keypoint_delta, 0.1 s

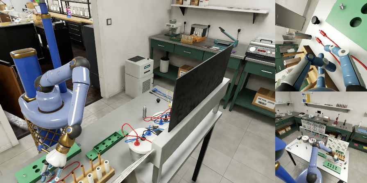R -403 736 443, -47 69 -56, 44 73 53, 26, tips 0 28 102, 15 9 147, -15 9 146. Base. Camera 794, 1 51 86, 100 -2 0

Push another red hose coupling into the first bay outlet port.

R499507498498497498503504503t500500500i499500499m500500500 B500500500
